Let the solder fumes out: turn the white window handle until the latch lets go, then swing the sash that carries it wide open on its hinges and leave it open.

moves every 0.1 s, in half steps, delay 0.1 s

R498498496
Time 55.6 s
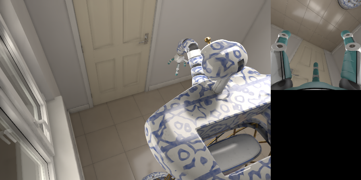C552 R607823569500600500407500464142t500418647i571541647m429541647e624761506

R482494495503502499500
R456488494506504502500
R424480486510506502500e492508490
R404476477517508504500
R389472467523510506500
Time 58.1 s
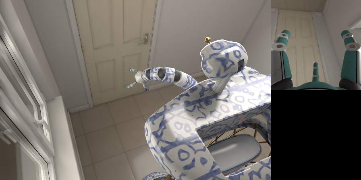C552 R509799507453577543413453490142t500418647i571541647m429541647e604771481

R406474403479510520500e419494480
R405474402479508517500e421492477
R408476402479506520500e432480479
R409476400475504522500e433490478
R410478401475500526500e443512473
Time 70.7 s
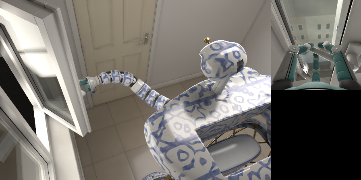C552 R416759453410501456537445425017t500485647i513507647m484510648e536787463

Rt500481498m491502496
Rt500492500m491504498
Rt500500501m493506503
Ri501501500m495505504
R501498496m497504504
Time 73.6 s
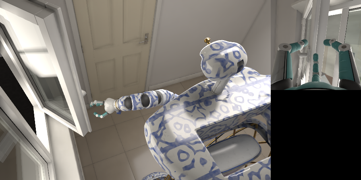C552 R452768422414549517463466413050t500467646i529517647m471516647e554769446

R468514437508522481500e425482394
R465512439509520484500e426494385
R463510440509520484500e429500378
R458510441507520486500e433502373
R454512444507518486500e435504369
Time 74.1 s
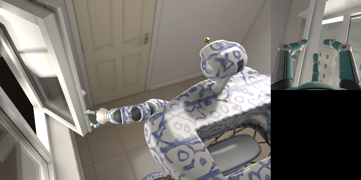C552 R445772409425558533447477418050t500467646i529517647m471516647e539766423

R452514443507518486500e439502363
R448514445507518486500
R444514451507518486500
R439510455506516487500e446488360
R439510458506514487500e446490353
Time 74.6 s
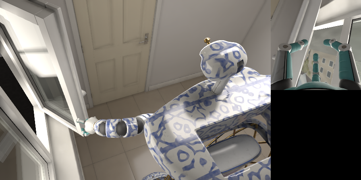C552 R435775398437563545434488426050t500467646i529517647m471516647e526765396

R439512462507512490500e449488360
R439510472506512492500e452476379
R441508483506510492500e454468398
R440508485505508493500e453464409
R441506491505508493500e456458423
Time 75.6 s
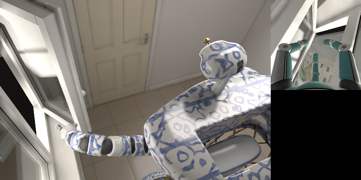C552 R410778392453567558423501436050t500467646i529517647m471516647e506750356

R465500561
R484500572500500500500
R504498571e500502546
R523500565
R533498557499498502500
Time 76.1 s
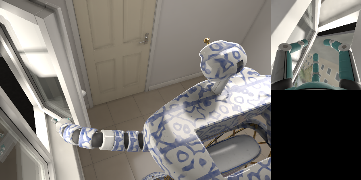C552 R402779402455567559422503437050t500467646i529517647m471516647e500743360

R542498551498496503500
R548500550498496503500e542552576
R551500560498494503500t500499501e547546591
R552500563498494503500
R551496567498492503500
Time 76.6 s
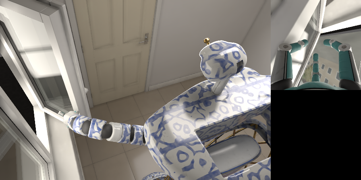C552 R409779414453567557424501436050t500467646i529517647m471516647e507753375

R555500579498492503500
R559500590495490504500
R560502603495490504500
R560502607494488505500
R555502614493488503500
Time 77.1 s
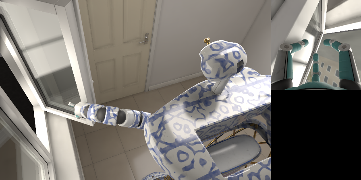C552 R421779432447566553428497431049t500467647i529517647m471516647e518761403

R551502616493488503500
R543500620492488504500
R536498620494490505500e557500628
R529496613494490505500
R523498604495490504500t500499499
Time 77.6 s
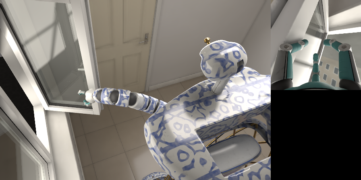C552 R431779453442567546434493426050t500467647i529517647m471516647e530764433

R517498587495492504500
R512498574496494502500
R510498556496496502500t500499500
R506498541499496502500
R504498522
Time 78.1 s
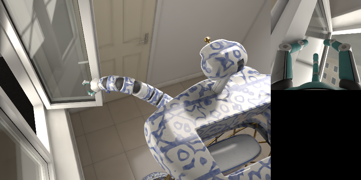C552 R434779474438567540438489422050t500467646i529517647m471516647e536763449

Rt500500501
hold
R499498497
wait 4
R499498494
hold
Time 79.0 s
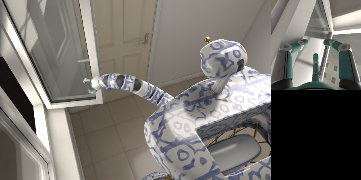C552 R435779477437567539439489421050t500467647i529517647m471516647e537764451

hold
hold
R510498478498498499500t500496500i504502500m496502500
R522498457497498501500t500484500i514508500m486508500
R540498433497498501500t500473500i524514500m476514500
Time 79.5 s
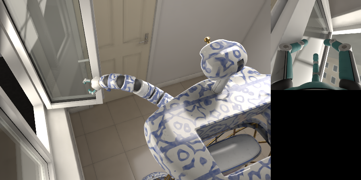C552 R435779476437567539439489421051t500466647i529517647m471517647e537764451

R555500421497498501500t500475500i522513500m478513500
R568500413496496499500e541512504
R573498416496496499500e551500511
R578500423496496499500e551488518
R579498425e555480519
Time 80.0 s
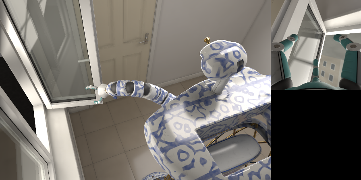C552 R448779459435567536441486420109t500437647i554531647m446531647e545766451

R573502436497496498500e551478521
R563504448e539484515
R541502470
hold
hold
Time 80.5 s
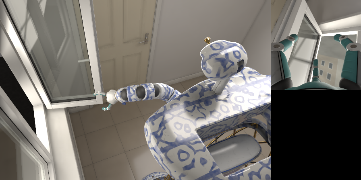C552 R460779448435568534443485419109t500437647i554532647m446531647e555763454

hold
hold
hold
hold
hold
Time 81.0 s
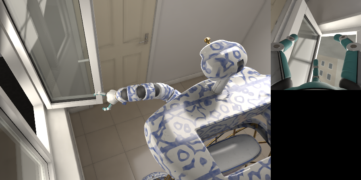C552 R461779448435568533443485419109t500437647i554532647m446531647e555763454

hold
hold
hold
hold
hold
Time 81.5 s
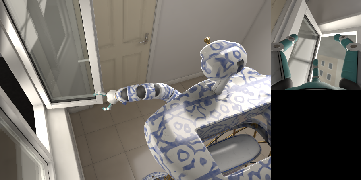C552 R461779448435568533443485419109t500437647i554532647m446531647e555763454

done
